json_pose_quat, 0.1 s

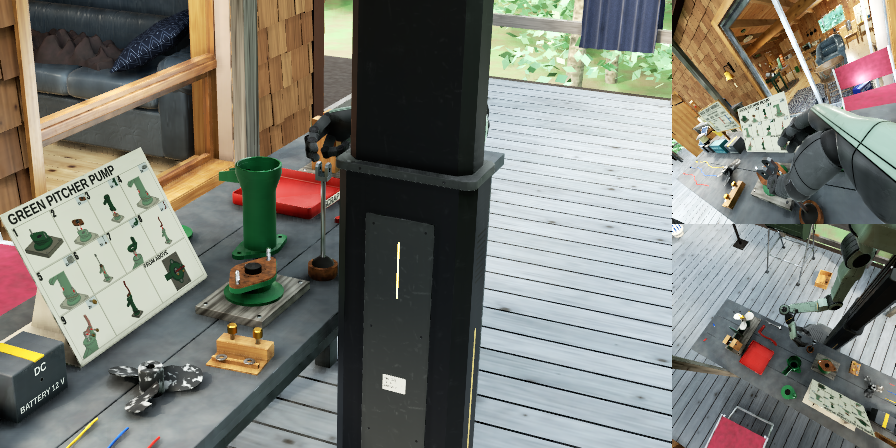R 113 277 1037, -90 -12 -42, -14 99 0, 50, tips 19 22 148, 31 91 150, 8 91 150, -14 48 80. Base. Camera -1800 -665 1761, 83 40 -38, 44 -90 1
{"arm": {"position": [0.113, 0.277, 1.037], "rotation": [0.539, 0.057, -0.840, 0.037], "gripper": 0.050, "thumb": [0.019, 0.022, 0.148], "index": [0.031, 0.091, 0.150], "middle": [0.008, 0.091, 0.150], "ring": [-0.014, 0.048, 0.080]}, "base": [0.000, 0.000, 0.000]}

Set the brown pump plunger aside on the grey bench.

{"arm": {"position": [0.091, 0.272, 1.027], "rotation": [0.536, 0.059, -0.841, 0.040], "thumb": [0.020, 0.022, 0.149], "index": [0.030, 0.090, 0.150], "ring": [-0.014, 0.048, 0.079]}}
